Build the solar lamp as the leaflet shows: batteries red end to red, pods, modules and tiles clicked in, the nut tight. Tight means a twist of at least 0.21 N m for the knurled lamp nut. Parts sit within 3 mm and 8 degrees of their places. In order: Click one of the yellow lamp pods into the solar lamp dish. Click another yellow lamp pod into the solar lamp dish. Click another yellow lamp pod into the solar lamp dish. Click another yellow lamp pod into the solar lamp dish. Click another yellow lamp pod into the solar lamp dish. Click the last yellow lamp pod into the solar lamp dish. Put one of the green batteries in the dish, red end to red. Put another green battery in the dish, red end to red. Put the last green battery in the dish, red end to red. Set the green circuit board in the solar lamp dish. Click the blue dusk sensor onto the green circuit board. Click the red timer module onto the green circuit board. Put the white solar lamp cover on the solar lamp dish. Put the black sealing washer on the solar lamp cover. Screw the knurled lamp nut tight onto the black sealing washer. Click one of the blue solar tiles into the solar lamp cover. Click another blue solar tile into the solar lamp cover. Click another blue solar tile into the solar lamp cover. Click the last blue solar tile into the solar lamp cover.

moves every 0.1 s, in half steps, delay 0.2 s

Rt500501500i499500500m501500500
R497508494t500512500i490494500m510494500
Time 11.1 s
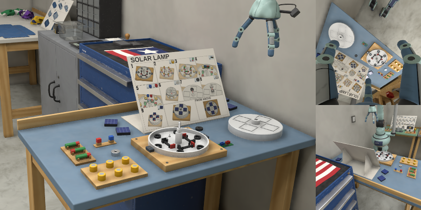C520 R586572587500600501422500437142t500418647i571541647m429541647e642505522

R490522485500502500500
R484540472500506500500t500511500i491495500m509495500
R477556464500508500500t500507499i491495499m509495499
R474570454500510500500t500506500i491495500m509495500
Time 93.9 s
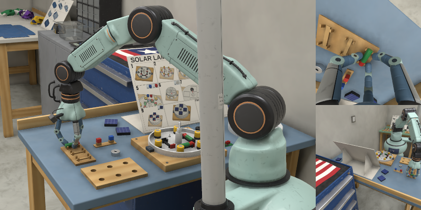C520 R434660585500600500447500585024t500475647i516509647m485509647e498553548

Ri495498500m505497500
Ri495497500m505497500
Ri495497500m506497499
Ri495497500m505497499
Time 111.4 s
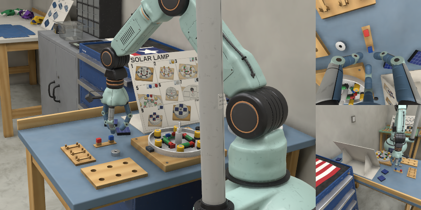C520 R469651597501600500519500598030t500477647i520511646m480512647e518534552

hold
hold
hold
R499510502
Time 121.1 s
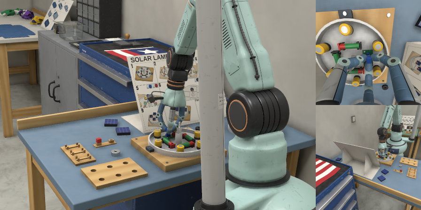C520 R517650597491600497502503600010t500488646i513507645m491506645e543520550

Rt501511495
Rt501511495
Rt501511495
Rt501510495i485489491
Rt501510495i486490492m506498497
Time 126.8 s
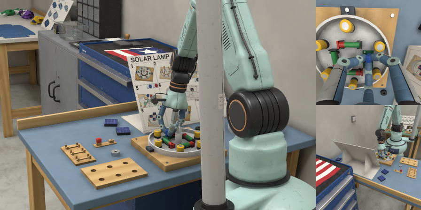C520 R518652597488599492495507600007t500487646i513506645m494504643e543522553

Ri484493492m509494494
hold
hold
R501508498t500507497i492496497m504497498
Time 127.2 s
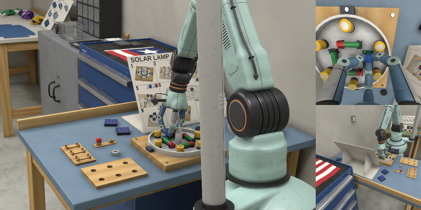C520 R518653597488599493495507600007t500487646i514506645m495504643e543522553

R500502500t500499500i500499500m500500501
R500500500500500500500t500497500i502500500m498501500
R500500500t500496500i503501500m496502500
R500488500t500493500i505503500m492504501
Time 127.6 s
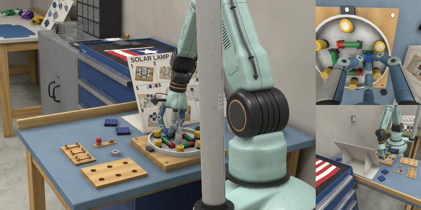C520 R518652597488599492495507600009t500486647i515507646m494504643e543522553

R496472502t500497500i502502500m493503502
R480458507501502498500t500494500i504503501m490505503
R460454509501504498500i501502501
R433460508502506497500m494503502
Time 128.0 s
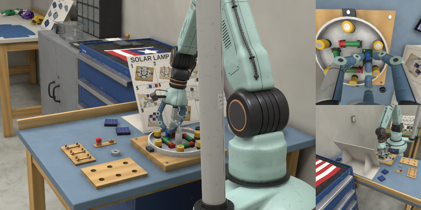C520 R517648598488599493495507600020t500481647i518509646m488507644e544520551

R414476501501508494500i501501500
R403492493501510494500m498501501
R401504487503510495500
R403512484503512495500
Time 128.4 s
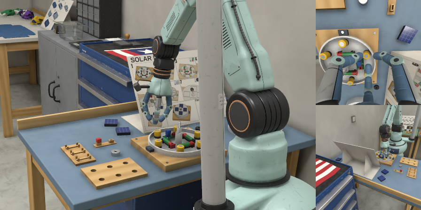C520 R502641599491599494500506600029t500477646i520511646m481511646e540519548

R403516484503512495500
R406520483503510495500
R407522481503510495500
R415522483502510497500
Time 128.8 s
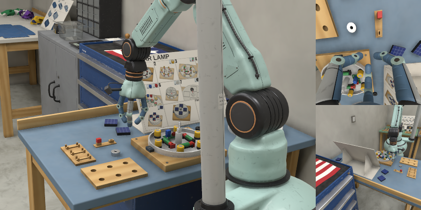C520 R481644595496600497509503600030t500477646i520511646m481511647e529524548

R425524487504508498500
R440524488
R452522491503504499500
R471520495
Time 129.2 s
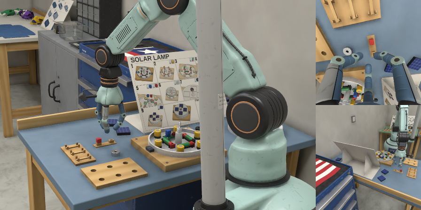C520 R463649592499600499516501599030t500477646i520511646m481511647e518532549

R484518496
R494512499500500500500
hold
hold
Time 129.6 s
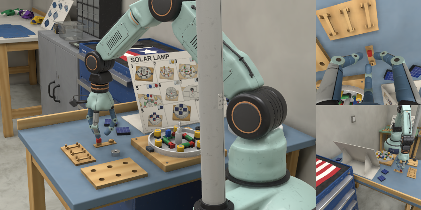C520 R457653591500600500517500598030t500477646i520511646m481511647e512537550

hold
hold
hold
R502498501
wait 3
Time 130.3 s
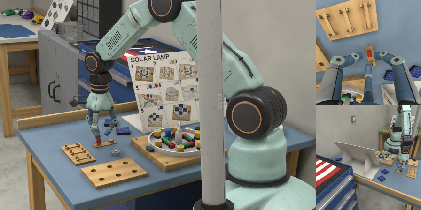C520 R457653591500600500518500598030t500477646i520511646m481511647e512538550

R496512502
R494522506500502500500
R495526504
R499524502
R500518500
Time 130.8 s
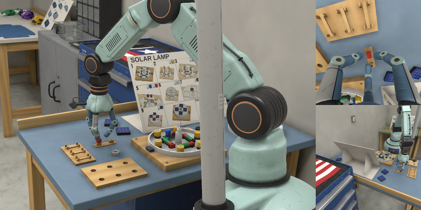C520 R457655592500600500518500598030t500477646i520511646m481511647e511539551

R501512498
R500506500
R500502500
hold
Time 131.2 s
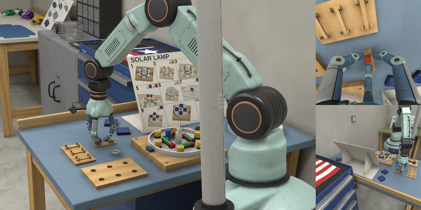C520 R456659592500600500518500598030t500477646i520511646m481511647e510541552

Rt500505500i496498500m505497500
hold
hold
Rt500505500i496498500m505497500
Rt500505500i496498500m505497500
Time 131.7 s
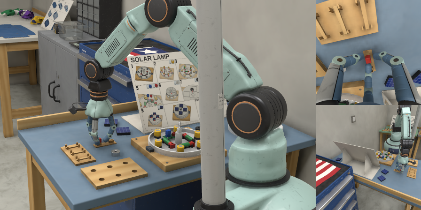C520 R456659592500600500518500598024t500480647i518510646m483509647e510542552

Ri496498500m505497500
Rt500499500i496498500m505497500
Ri498499500m501500499
Rt500505498i496498498m505497497
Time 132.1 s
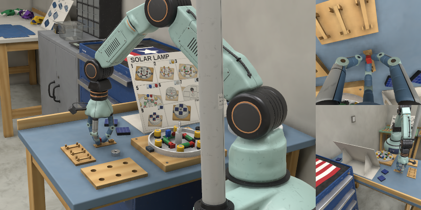C520 R456659592500600500518500598015t500484647i514508647m488507647e510542552

Rt500509496i492496495m509495494
R500498500t500508497
R500484500
R505470503m508497496
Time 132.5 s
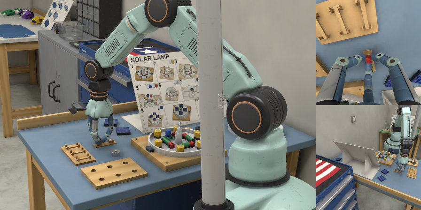C520 R456659592500600500518500598012t500485646i513508646m490505646e510542552

R528462507
R556462511i493495496m507499497
R579466515
R592470521
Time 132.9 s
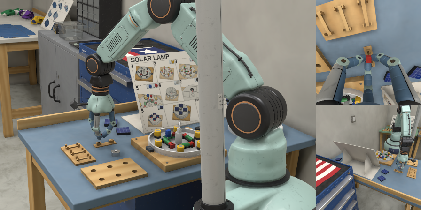C520 R459654592500600500518500598010t500487646i513508646m491504646e513538551

R595472523
R598474522t500505498i491494496m508499497
R598476522t500506498i490494495m509498496
R599478520t500507497i489493494m511498495
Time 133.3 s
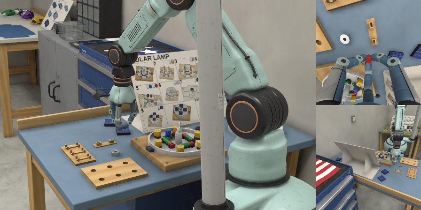C520 R478647596499600500518500598009t500487646i513508646m491504646e524528550

R598482517m510497495
R598484517
R592492513i490494495
R584502507
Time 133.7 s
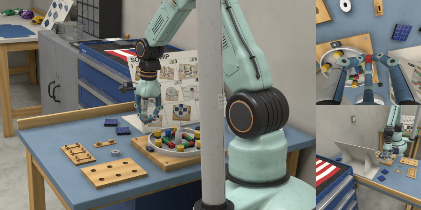C520 R500643601499600500518500598009t500487646i513507646m492505645e536521548

R567512499
R551520492t500505498m507498497
R531522490i491494495m506499498
R515518490500498500500t500504498i491495495m505499498
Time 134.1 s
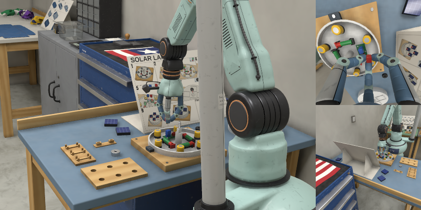C520 R518643602500600500518500598009t500487646i513508646m492505645e543518547

R506510494
R501504498
hold
hold
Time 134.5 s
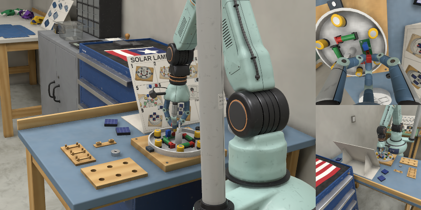C520 R522646600499600500517500598009t500487646i513508646m492506646e544518548

hold
R500502500500494500500
R503504499501486503500
R503506499501482505500
R503506499501482505500
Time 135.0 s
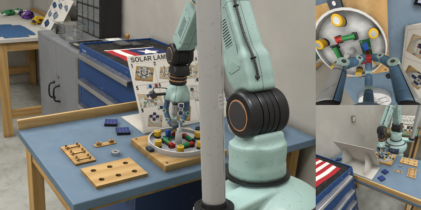C520 R522647600500600500517500599009t500487646i513508646m492506646e544519548

R503506499500484504500
R501504498500484504500
R500500500500502500500i490494494
Rt501505497i490493494m506499497
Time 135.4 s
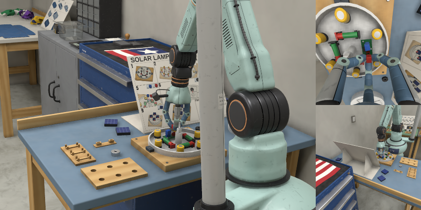C520 R523648600496600501504500600009t500487646i513508646m492506646e544519549

hold
hold
hold
hold
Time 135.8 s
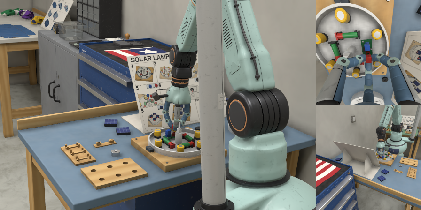C520 R523648600496600500504500600009t500487646i513508646m492505646e544519549

R503508499502492501500t501506498i489493494m507499497
R503516499501488503500t501508496i487492492m509497495
R504518498501490503500t501510496i485491492m512496494
R505518499t501511494i484490490m513496492
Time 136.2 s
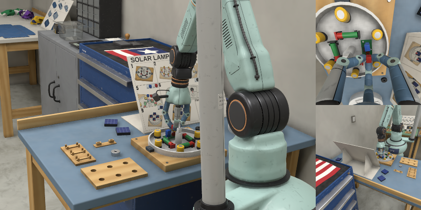C520 R522649600496600501501499600009t500487646i513508646m492505646e544519549

R506512497t501511494i483490489m514495492
Ri485491491m513491491
hold
hold
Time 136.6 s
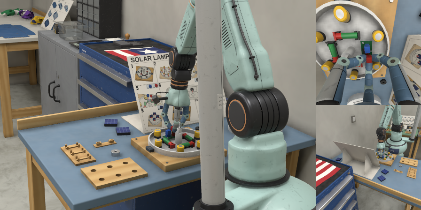C520 R522650600496600500499500600008t500488645i512508646m493506645e544520550

R506514497
R506518497
R506520497
R506522497
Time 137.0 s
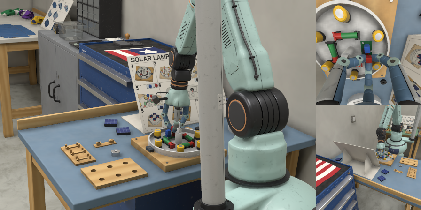C520 R522650601496600500499500600007t500488645i512508645m493505645e543520550

hold
hold
R504514498501496503500
R504508498502498501500
R503502499
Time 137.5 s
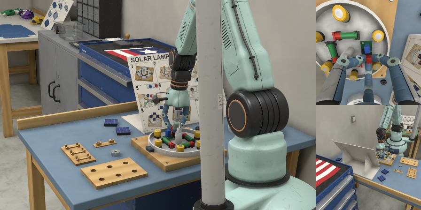C520 R522651601496600500500500600007t500488645i512508645m493504644e543520551

R503498499502498501500
R503498499
hold
hold
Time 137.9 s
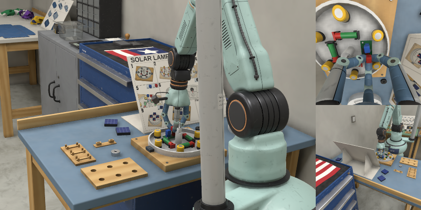C520 R522650601497600501500499600007t500488645i512508645m493504645e543520550

R500496500
R502494501500500500500
R504494500499498502500
R505496499498494503500
R506496497497492505500
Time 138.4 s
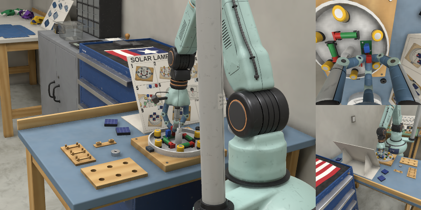C520 R522650601497600501500499600007t500488645i512508645m493504645e543520550

R508494498497492505500
R508496498497494505500
hold
hold
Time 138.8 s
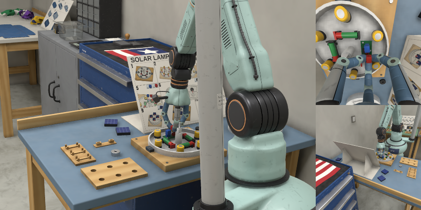C520 R522649601496600500498500600007t500488645i512508645m493504645e544519550

hold
R511498497
R511502497
R511504497
R503498499502500501500
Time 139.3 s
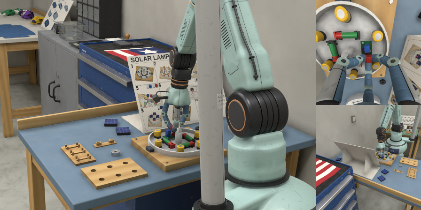C520 R522650601495600500498500600007t500488645i512508645m493504645e544519550

hold
hold
hold
hold
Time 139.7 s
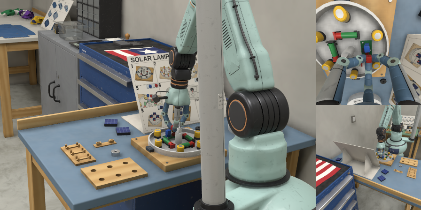C520 R522649601496600500500500600007t500488645i512508645m493504645e544520550

hold
R508504498497494505500
R511510497496490507500
R511512497
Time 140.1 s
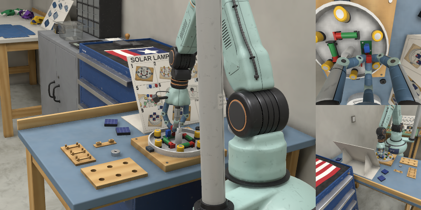C520 R522650601495600500499500600007t500488645i512508645m493504645e544519550

R511512497
R512512495
hold
hold
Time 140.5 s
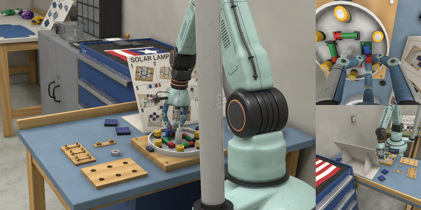C520 R522650601495600498497502600007t500488645i512508645m493504645e544520551

R506504497500494504500
R503498499501496503500
R503498499
R503498499
hold
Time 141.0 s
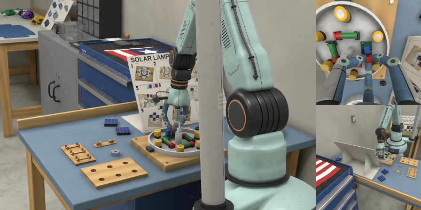C520 R522650601495600498498502600007t500488645i512508645m493504645e544520551

hold
R503496499499498502500
R503494499
R505494499
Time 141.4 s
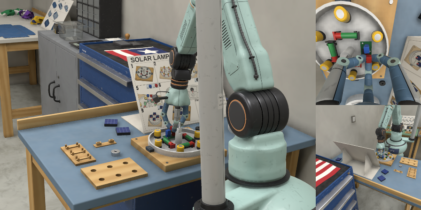C520 R522650601495600498497501600007t500488645i512508645m493504645e544520551

R508496498501496503500
R509496496
R512496495
R515496495498494503500
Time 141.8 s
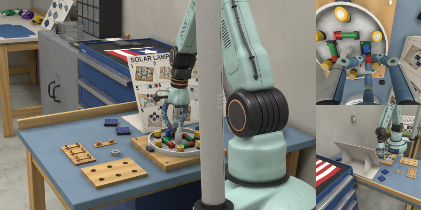C520 R521649601494600498497501600007t500488645i512508645m493504645e544520551

R515498495
R516498493500494504500
hold
hold
